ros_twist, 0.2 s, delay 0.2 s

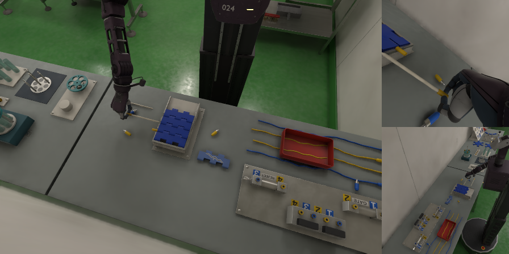R 316 -395 40, 8 6 -100, 98 -21 6, 0, tips 14 30 90, 16 46 91, 6 38 53, -9 35 47, -18 35 43. Base. Camera 706 -48 808, -43 -8 -90, -15 99 -2

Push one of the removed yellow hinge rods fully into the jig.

twist: {linear: {x: 0.000, y: 0.021, z: -0.005}, angular: {x: 0.00, y: 0.00, z: 0.00}}
gripper: {position: 0.000}
thumb: {thumb_x: 0.000, thumb_y: 0.000, thumb_z: 0.000}
index: {index_x: 0.000, index_y: 0.000, index_z: 0.000}
middle: {middle_x: 0.000, middle_y: 0.000, middle_z: 0.000}
ring: {ring_x: 0.000, ring_y: 0.000, ring_z: 0.000}
little: {little_x: 0.000, little_y: 0.000, little_z: 0.000}
cmd_vel: {linear: {x: 0.000, y: 0.000}, angular: {z: 0.00}}
